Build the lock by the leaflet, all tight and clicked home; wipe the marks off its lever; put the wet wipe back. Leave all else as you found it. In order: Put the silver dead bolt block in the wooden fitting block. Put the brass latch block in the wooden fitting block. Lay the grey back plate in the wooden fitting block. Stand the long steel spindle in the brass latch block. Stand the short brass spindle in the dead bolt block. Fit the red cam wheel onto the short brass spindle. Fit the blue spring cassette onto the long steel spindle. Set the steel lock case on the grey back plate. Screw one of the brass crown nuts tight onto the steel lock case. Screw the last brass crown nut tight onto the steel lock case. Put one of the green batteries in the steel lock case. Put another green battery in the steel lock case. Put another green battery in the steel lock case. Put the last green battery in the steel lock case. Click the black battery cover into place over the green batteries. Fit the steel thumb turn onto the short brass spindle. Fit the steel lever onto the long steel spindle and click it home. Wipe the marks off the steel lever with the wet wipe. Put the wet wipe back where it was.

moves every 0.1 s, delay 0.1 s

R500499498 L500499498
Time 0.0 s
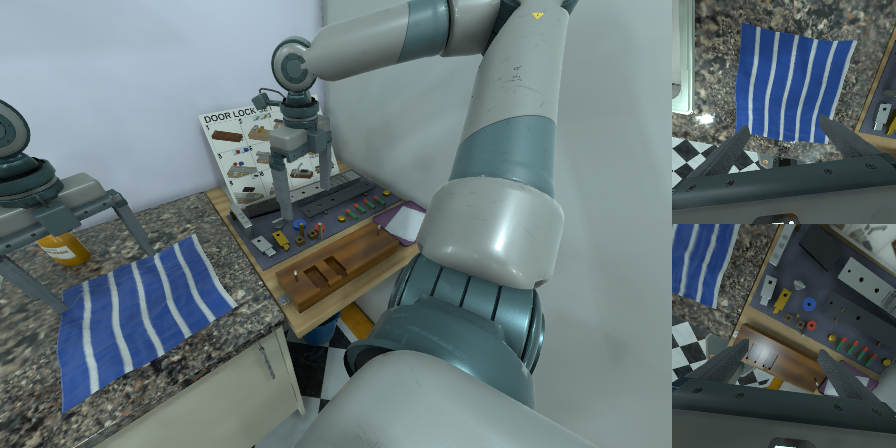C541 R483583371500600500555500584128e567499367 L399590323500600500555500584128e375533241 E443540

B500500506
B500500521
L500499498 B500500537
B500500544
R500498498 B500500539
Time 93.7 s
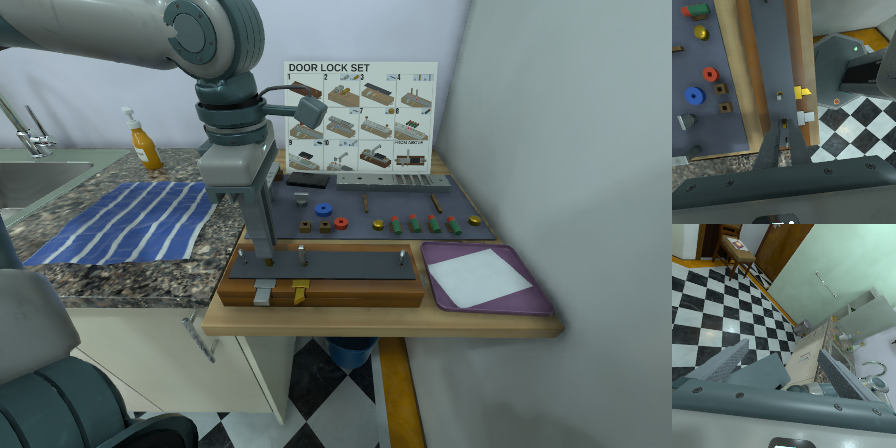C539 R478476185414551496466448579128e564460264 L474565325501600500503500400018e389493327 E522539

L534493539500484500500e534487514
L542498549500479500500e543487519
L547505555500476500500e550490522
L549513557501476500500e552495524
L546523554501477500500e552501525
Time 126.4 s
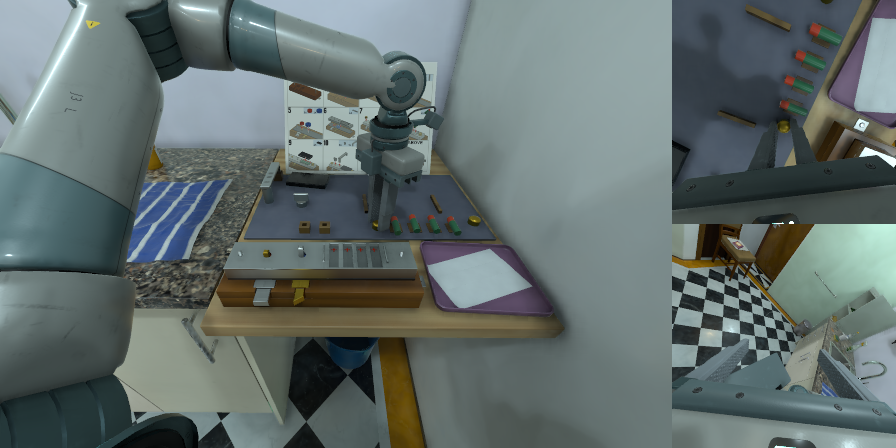C539 R478476184414550496466448579128e564460264 L522583357500600500550500413024e439498349 E522539

L500496499
L500490498
L500477495500497500500
L501464490500492500500e499480487
L502455479500483500500e501470480
L503454467500474500500e503464475
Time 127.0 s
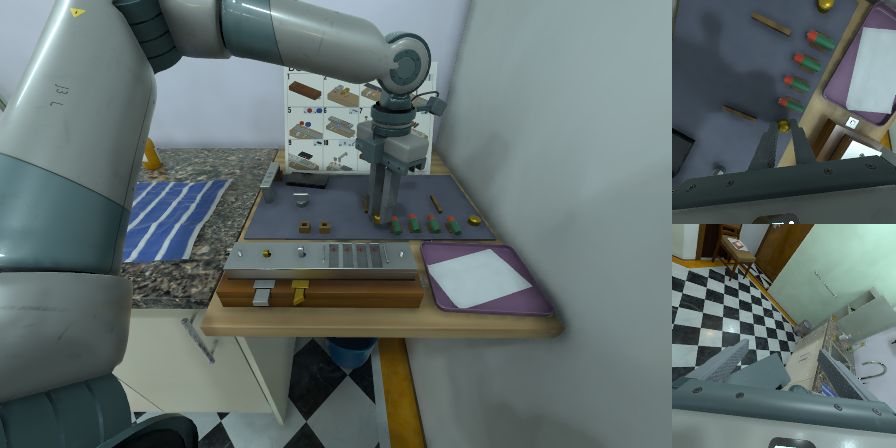C539 R478476184414550496466448579128e564460264 L522573354501600500557500418024e438493345 E522539

L504465457500465500500e505463472
L505478451500459500500e508464471
L505490449499457500500e511466470
L505496449499456500500
L504498451499458500500
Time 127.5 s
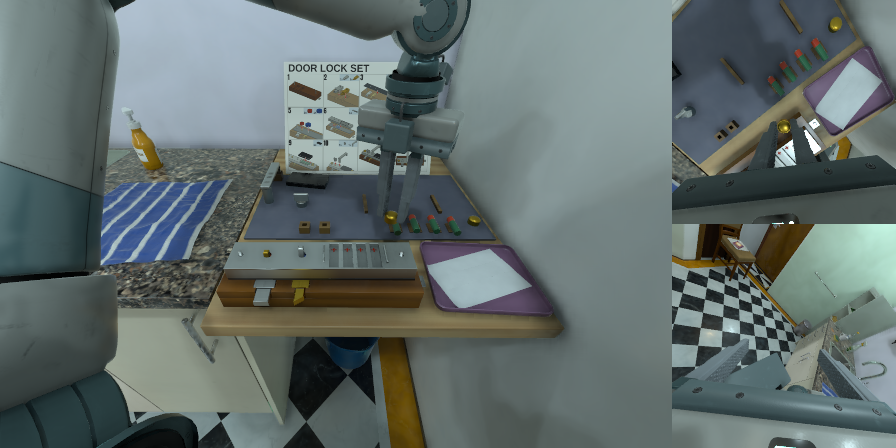C539 R478476185414550496466448579128e564460264 L524564336500600501592500460024e441477333 E522539

L504499455500462500500
L503499466500471500500
L502500477499481500500e506491490
L501500488499490500500e501501501
Le499506508
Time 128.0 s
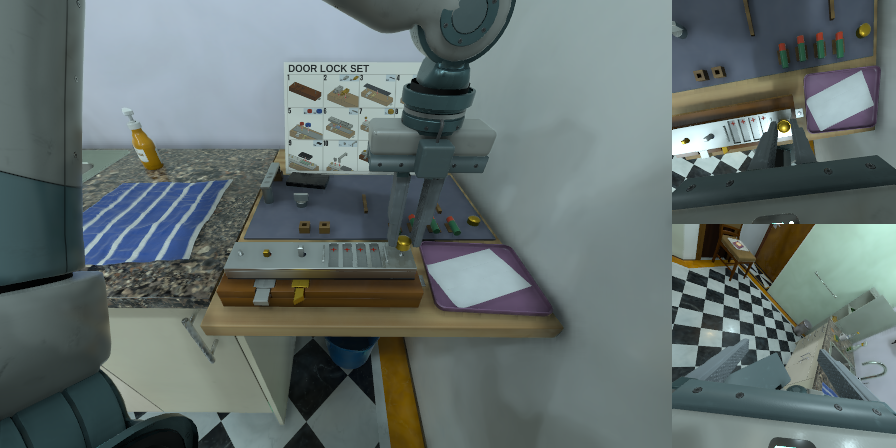C539 R478476185414550496466448579128e564460264 L525564322500600500600500500024e445470325 E522539

hold
hold
hold
hold
hold
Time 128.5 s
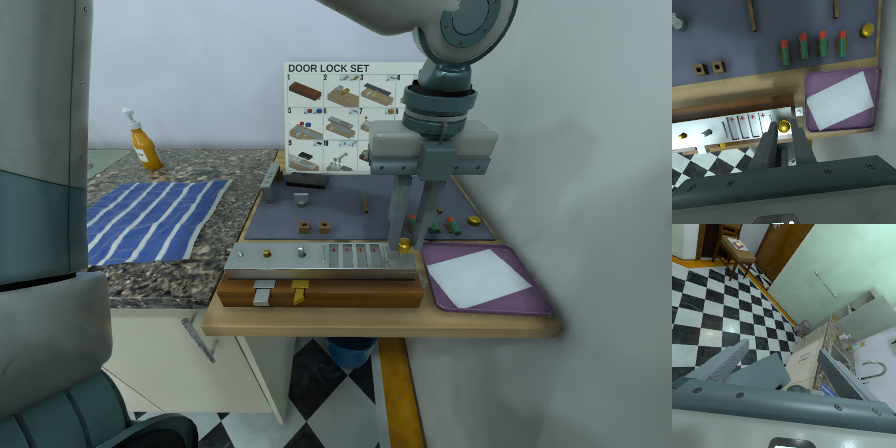C539 R478476185414550496466448579128e564460264 L525564322500600500600500500024e444471326 E522539

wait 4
L499501499
L499503500
L499505500
L500505500
L500505499
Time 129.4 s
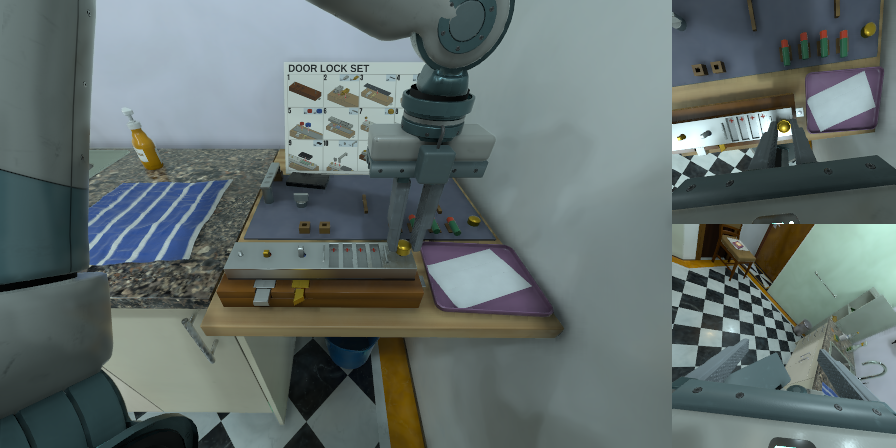C539 R478476185414550496466448579128e564460264 L525566322500600500600500500024e445471327 E522539

L500505499
L500504499
hold
hold
hold
L500501499500509500500
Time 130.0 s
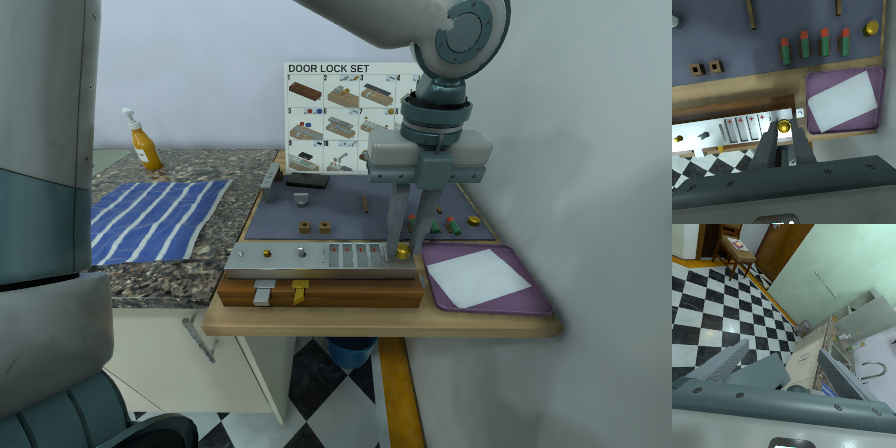C539 R478476185414550496466448579128e564460264 L525567322500600500600500500024e445472328 E522539

L500501499500520500500
L500501499500540500500e496519520
L500501499500556500500
L500501499500567500500e496530529
L500501499500571500500
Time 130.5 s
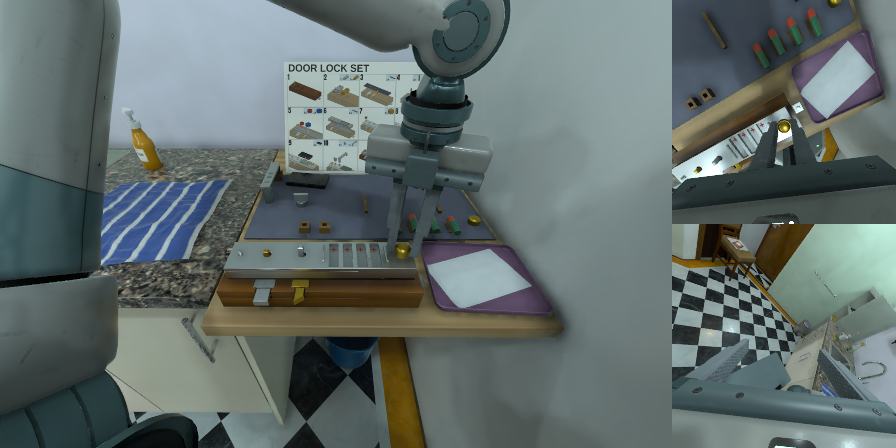C539 R478476185414550496466448579128e564460264 L525567322500600500578500438024e444479335 E522539

L500501499500572500500e499532528
L500501499500572500500
L500501500500573500500e502532525
L499501500500573500500
L499501500501573500500e503531521
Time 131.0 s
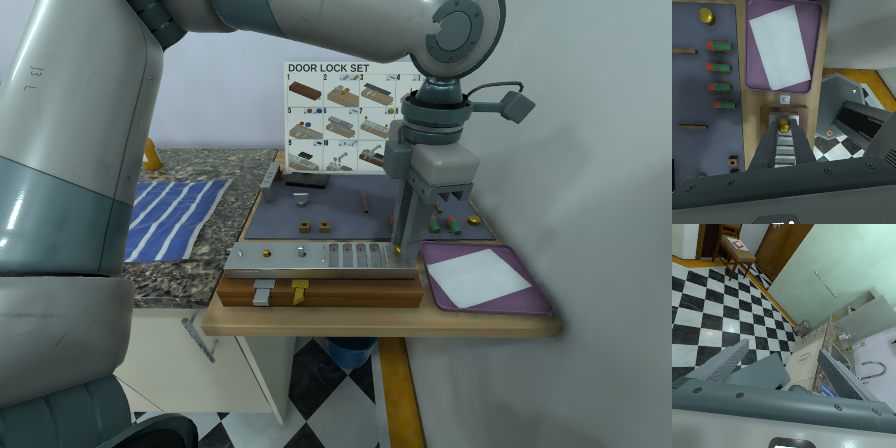C539 R478476185414550496466448579128e564460264 L525567322500600500496500400024e444492346 E522539

L499501500501573500500
L499501500501573500500e506530518
L500501500501573500500
L500501500501572500500e507528515
L500501500501572500500
